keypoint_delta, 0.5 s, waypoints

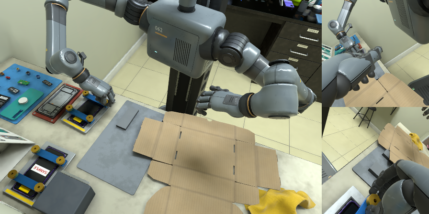R -200 646 556, 0 100 1, 96 1 -28, 17, tips 16 30 123, 25 65 124, 6 64 124, -14 43 56. L 211 513 412, 2 97 23, 88 9 -47, 0, tips 67 -95 79, 27 -81 105, 6 -85 111, -16 -79 106. Camera 1516, 4 77 64, 100 -5 0

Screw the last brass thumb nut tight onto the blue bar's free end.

R501500500505500519497500478t500496500i500504500m500504500r500499501 L500500500501500500500500500t499500500i500500500m500500500r500500499
